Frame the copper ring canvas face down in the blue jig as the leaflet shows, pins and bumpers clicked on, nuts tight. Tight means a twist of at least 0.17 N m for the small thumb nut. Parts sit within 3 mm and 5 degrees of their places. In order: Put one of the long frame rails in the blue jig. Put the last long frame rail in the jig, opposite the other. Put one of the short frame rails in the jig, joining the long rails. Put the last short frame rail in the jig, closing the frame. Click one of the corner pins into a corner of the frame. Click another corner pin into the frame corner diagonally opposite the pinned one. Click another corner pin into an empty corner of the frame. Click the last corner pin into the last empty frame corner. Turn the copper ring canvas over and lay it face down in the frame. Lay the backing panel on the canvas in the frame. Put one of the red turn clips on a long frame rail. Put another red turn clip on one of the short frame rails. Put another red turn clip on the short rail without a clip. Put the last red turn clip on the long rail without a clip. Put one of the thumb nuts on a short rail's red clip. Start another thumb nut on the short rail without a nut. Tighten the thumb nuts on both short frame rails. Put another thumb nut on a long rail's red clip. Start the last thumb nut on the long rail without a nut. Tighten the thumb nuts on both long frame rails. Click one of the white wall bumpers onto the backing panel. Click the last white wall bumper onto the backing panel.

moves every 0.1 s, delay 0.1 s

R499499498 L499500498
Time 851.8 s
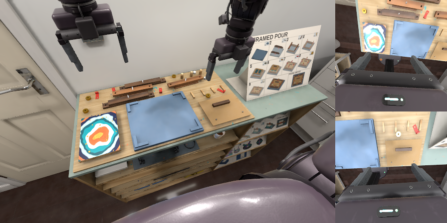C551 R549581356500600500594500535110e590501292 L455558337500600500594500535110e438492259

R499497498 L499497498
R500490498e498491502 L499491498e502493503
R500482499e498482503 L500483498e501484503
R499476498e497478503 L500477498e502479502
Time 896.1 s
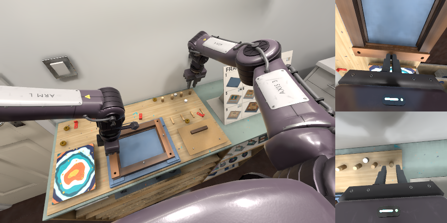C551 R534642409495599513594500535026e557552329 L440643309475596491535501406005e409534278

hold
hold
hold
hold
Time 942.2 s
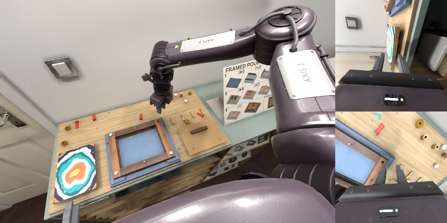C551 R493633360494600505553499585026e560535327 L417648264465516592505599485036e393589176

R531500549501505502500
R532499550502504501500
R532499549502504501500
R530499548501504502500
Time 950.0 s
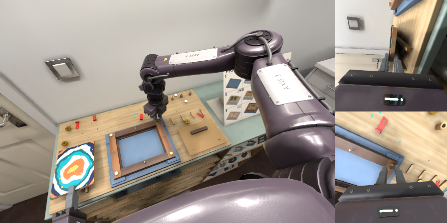C551 R488643351500600500564500577020e554546330 L412647277465510593504599490013e398591173

R503499499500500500480
hold
hold
hold
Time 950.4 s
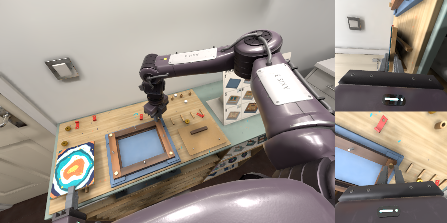C551 R488642351500600500564500577017e553546330 L412647277465510593504599490013e397591173

hold
hold
hold
R501503499
R501508499
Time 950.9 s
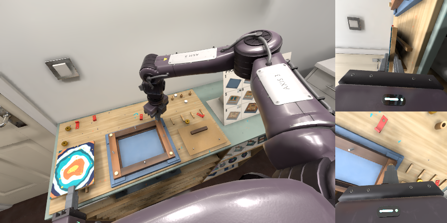C551 R488643351500600500564500577000e553546330 L412647277465510593504599490013e397591173

R501510499
R501509499
R502513499
R502515500
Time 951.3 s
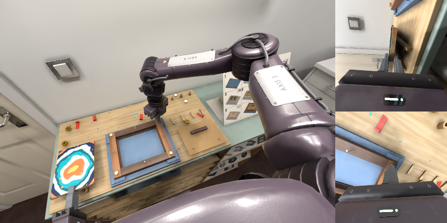C551 R487645352500600501564499577000e552548331 L412647277465510593504599490013e397591174

R502512499
R502510499
R502503499
R502494499
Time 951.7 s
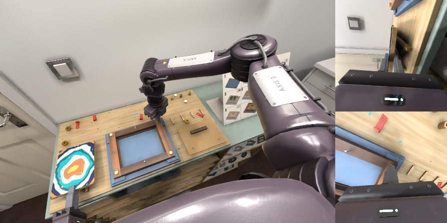C551 R487646352500600501564499577000e552549331 L412647277465510593504599490013e397592175

R502486499e503490499
R501481498
R502486497
hold
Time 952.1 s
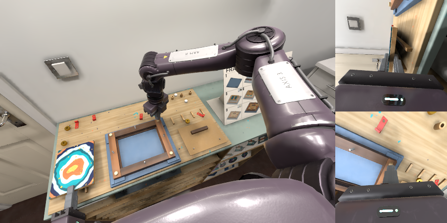C551 R488639351500600500564499577000e553544329 L412646276465510593504599490013e397591173

hold
hold
L501499500
hold
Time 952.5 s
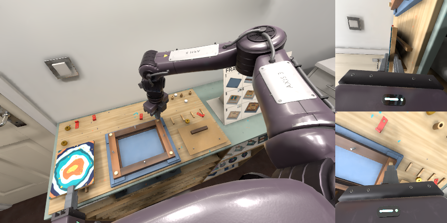C551 R488639351501600500564500577000e553544330 L412646277465510593504599490013e397591173

hold
hold
R501500500
hold
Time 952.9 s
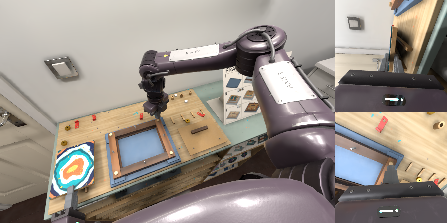C551 R488639351501600500564499577000e553544330 L412646277465510593504599490013e397591173

hold
hold
R503487498500497501500e501485498 L501497499
R506476497500492501536e505475496 L501494499501500500500
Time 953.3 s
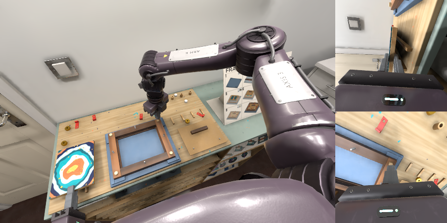C551 R488639351500600500563500577000e553544329 L412646276465510593504599490013e397591173

R516476494500479500500 L501490499503500501500
R525482491500464500500 L501487499e502497496
R530486489500456500500 L502482500504501501500e500493494
R532487488500453500500 L504479500505503500500e495490497
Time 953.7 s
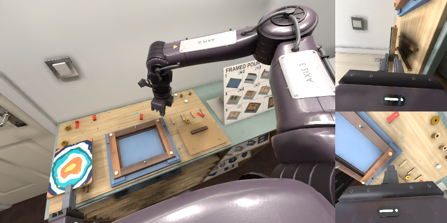C551 R495630348500600500528500596001e560535327 L412642277465508593503600493013e397590173

R532488488500451499500 L504478502506505495500
R531488488500451499500 L505476504507507489500
R531488488500452499500 L507476506508509482500
R529488488500455500500e526488485 L509477508509511476500
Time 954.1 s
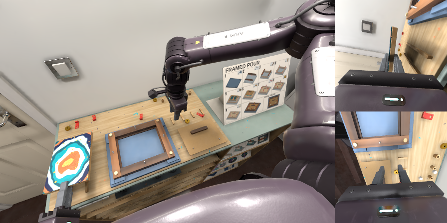C551 R507625344500600500464500593036e573529323 L413633278472503596511599500013e392583173

R524490490500464500500 L511479511508513471500
R518493493500474500500 L513481512505515467500
R509496496500485499500 L514485513503516465500
R503499499 L514489515501516464500
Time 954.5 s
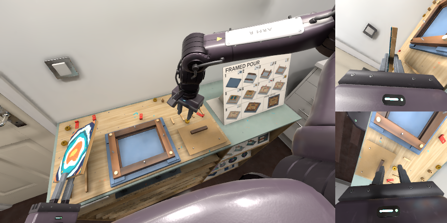C551 R518621340500600500419499558036e583525317 L419623283495500600558581502013e383572179

L514494514498516464500
L514497513496516465500
R501499498 L515498513494516465500
L515498513492516466500
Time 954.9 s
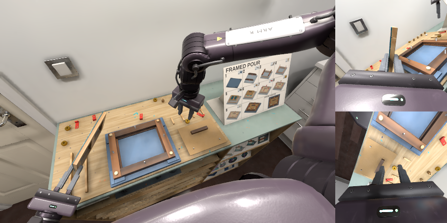C551 R518621340501600500417500556036e583525317 L425621290520500598590539481013e378565186

L515499512490516467500
L515499512487516467500
L514499512485515467500
L514499512484515469500
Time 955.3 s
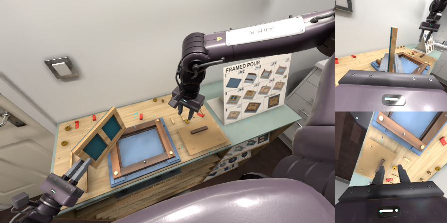C551 R518621340500600500418500557036e583525317 L431621296544500590589486457013e376563188

L514500512482516470500
R499499498500499501500 L514500512480516471500
R488500494500493501500 L514502511478516472500
R474500488500485500500 L514504511476516473500
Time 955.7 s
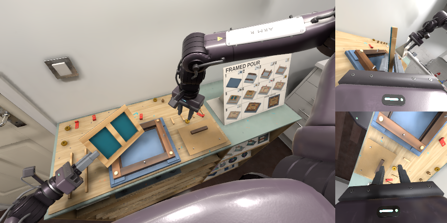C551 R517620339500600500416500555036e583525317 L437622302564500576559437450013e378570188

R459500483500477499500 L512507511474516475500
R448500479500472500500e450490512 L512508510474516477500
R445500477500470500500e446490509 L512509510474515481500
R446500476500469500500e445493505 L513509510476515484500
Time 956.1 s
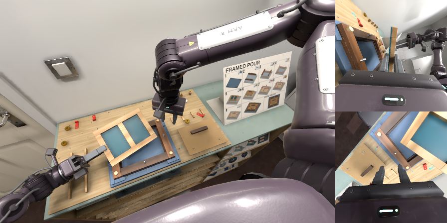C551 R498621332500600500402500521036e568522321 L443625307581500558519406473013e381584194

R447500476500469500500e446497502 L512508509481513488500
R449500478500471501500e448498498 L511508508486511493500
R459500482500476501500e458498495 L509507506491509496500
R471500486499483501500 L507506504496507498500
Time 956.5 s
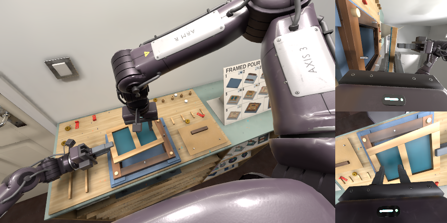C551 R475622322501600500403501476036e544519322 L448630311591500541501400497013e383593207

R486499492500491501500 L506504502499505500500
R497499497 L505502501500503500500
L503501500
hold
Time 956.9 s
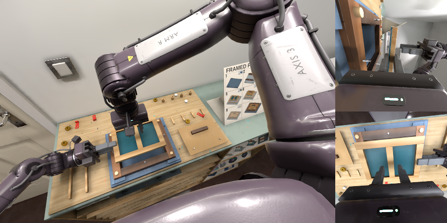C551 R469621319500600501406500465036e537519320 L449631312594500535500400500013e384595214

hold
hold
R501511500499500500500
R501522500
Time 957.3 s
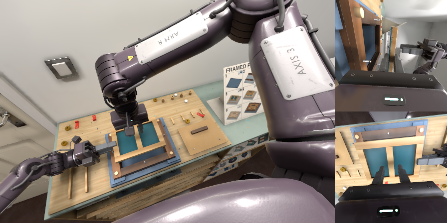C551 R469622320500600500406500465036e537519320 L449632312594500535500400500013e384595215

R502524501
R502520501
R501511499
hold
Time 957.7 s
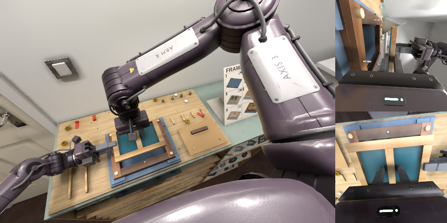C551 R469631320500600499406500465036e534525322 L449632312594500535500400500013e384595214

hold
R502499499500500500464
hold
hold
hold
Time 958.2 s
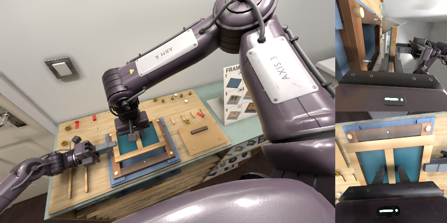C551 R469632320500600499406500465036e534525322 L449632312594500535500400500013e384595215

hold
hold
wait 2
L501499499500500500517
hold
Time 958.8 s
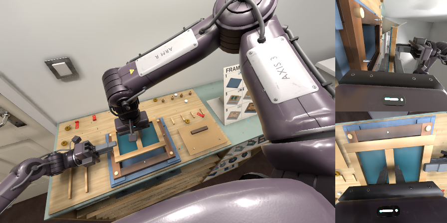C551 R469632320500600499406500465019e534525322 L449632312594500535500400500013e384595215

hold
L502499500
hold
hold
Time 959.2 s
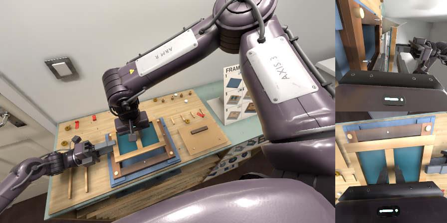C551 R469632320500600499406500465019e534525322 L449631312594500535500400500030e384595215

L496499497
L486499493
R501504499 L476499489
R501512499 L470499487
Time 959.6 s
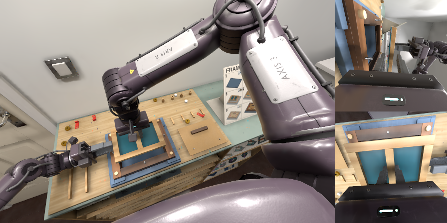C551 R469632320500600499406500465019e534525322 L445631310594500535500400500030e383593214

R501517499501500500500 L471499488
R501517499 L476499490
R501513499 L485499493
L495499497
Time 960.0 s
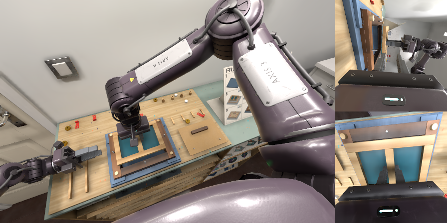C551 R469639320500600500406500465019e532529323 L433631306593500536500400500030e380588211

hold
L502499499
R501499499
R501502499498501500500
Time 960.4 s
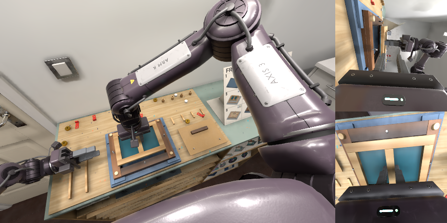C551 R468640320500600500406500465019e531530324 L431631306594500535500400500030e379587211

R502507499495501501500
R503510499495501502500e503507503
R503509499497500501500 L502499499
R502505500
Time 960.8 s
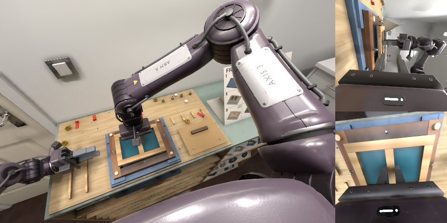C551 R469644319499600494406497466019e533532324 L432632306594500535500400500030e380588211

R502503501
R502502502501500500500
R502503501503500500500
R501505500504500500500
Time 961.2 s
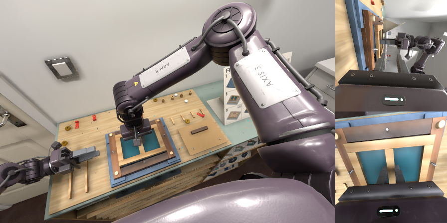C551 R469646320499600494406497466019e532533325 L431632306594500535500400500030e380587211

R501506499504501499500
R501507499503500499500
R501509498
R501508498
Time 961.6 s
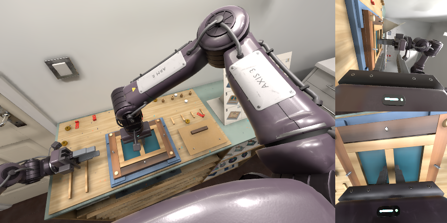C551 R469649320500600500406500466019e530535324 L431632306594500535500400500030e380587211

hold
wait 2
R501499499500500500513
hold
hold
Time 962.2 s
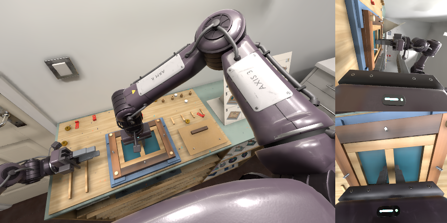C551 R469651320501600500406500465019e529536324 L432632306594500535500400500030e380587211

hold
hold
hold
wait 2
R502488499 L496501497504501510500
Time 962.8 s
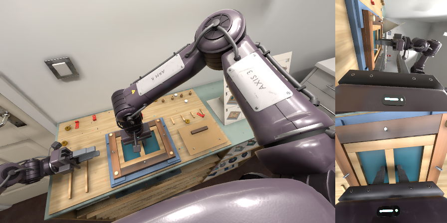C551 R469651320501600500406500465032e529536324 L432632306594500535500400500030e380587211

R503476500 L489502496509501520500
R510472502500495500500 L485502495511502525500
R521475505500488500500 L485503493512504526500
R536484510500478500500 L484503493512506527500
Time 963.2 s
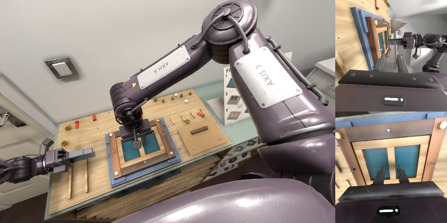C551 R471643320501600500407501463032e533531324 L427633304592519535524404489030e376580210

R548494514500470500500 L483503494511508528500
R552499515500467500500e547499504 L483503494510510527500
R553500515500467500500e555512505 L483503493509511526500
R553500515500466500500e558516501 L482503493509512526500
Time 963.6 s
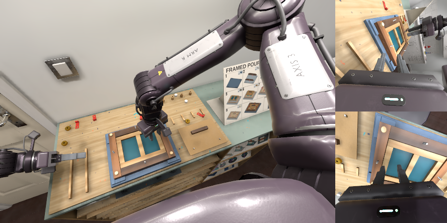C551 R489638326500600500430500429032e550525325 L419634302582549530557424468030e373571209

R553499515500466500500e557519496 L481502493508513526500
R553500515500466500500e556521491 L481502492506515525500
R554500515500466499500e552518486 L481502493505516525500
R553500515500466499500e548517482 L481502493504517525500
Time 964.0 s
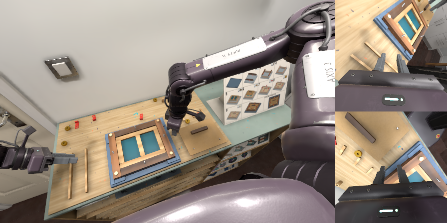C551 R512638333500600500474500403032e576533323 L410636299563574523572456447030e372566209

R552500515500467500500 L480502493503518524500
R546503513500471500500 L480501493502519523500e499496514
R536507510501476499500e523513485 L480500492500520523500e499490517
R521513506501485499500e512515494 L479500493498520522500e498487520
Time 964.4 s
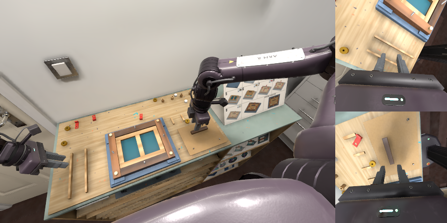C551 R533639339499600500522500402032e595538313 L400637296537592514566485426030e371564213

R509517502500494500500e502512501 L479500493497520521500e498486521
R502511501e498507503 L481500493496519519500e499485520
L484499494496516516500e500485519
R500499498 L491499496497509510500e501491514
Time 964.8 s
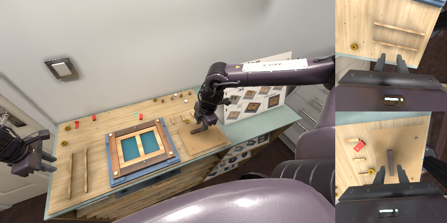C551 R539645341500600500535500406032e599544311 L392637293512599504546498411030e370558220

Le500495507
hold
hold
hold
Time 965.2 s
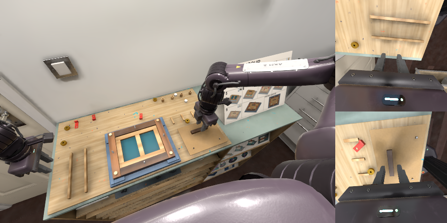C551 R539644341500600500535500406032e600544311 L389636292500600500535500406030e370553223

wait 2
R500500499
L500499498
R500500499
hold
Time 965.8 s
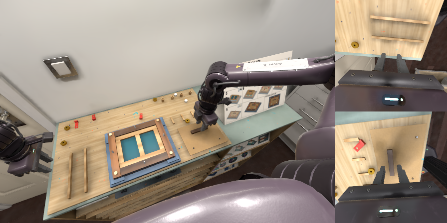C551 R539644341500600500535500406032e599544311 L389636292500600500535500406030e370554223

hold
R501508499
R501517500e495512505
R501519500e494513506
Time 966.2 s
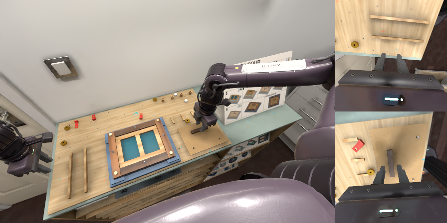C551 R539647341500600500535500406032e599544312 L389636292500600500535500406030e371553223

R500516499500500500500e495509505
R500509499
hold
hold
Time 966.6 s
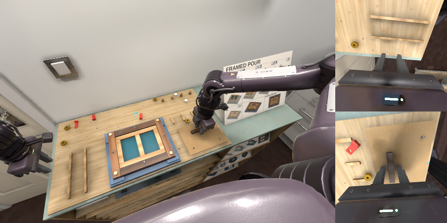C551 R539653341500600500535500406032e598548313 L389636292500600500535500406030e371554223

R500499499500500500468
hold
hold
hold
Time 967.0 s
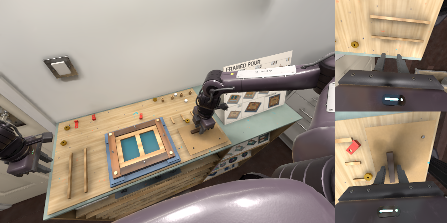C551 R539653341500600500535500406023e598548313 L389636292500600500535500406030e371553223

hold
hold
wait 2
R501487499 L503500513501490500500e501496515
R500475499 L506500529502479500500
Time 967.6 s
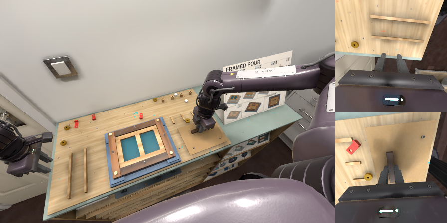C551 R539652341500600500535500406015e598548313 L389636293500600500537500407030e371553223

R497469498 L509500543503470501500
R492468497e500495500 L510501552503463501500e515477552
R478474495e486489510 L510501556503460500500e521469556
R464484491e471486520 L507498557504458501500e524486552
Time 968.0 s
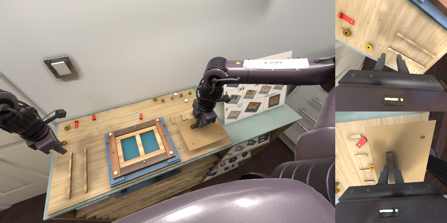C551 R536639341500600500535500406015e600545311 L392637313498600503577504436030e374549239

R452492488e461490525 L509501555505458499500e526504548
R446497486e454496526 L509502556505459499500
R444499486e450499524 L510501556505459498500
R445499487e449499520 L511501554506460498500
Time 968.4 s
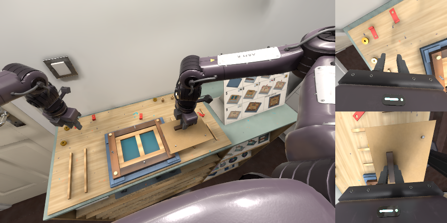C551 R514636336501600500535500406015e584541321 L396637339496600508600505494030e386547260

R447499487e448497515 L510503548505464498500
R447499487e444490510 L508507539504470498500
R446499487e443493506 L505513523503482499500
R446498487e446501503 L502518508502492500500
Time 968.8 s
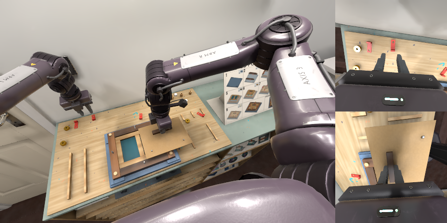C551 R490636330501600500535500406015e561539327 L400640359494599511590500543030e403553277

R447498486e449504499 L499513499
R452500488
R467505491
R483508495
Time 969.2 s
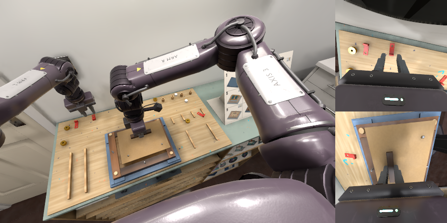C551 R469637326501600500535500406015e539539327 L400644360494599512589500546030e408556279

R495506499
hold
hold
hold
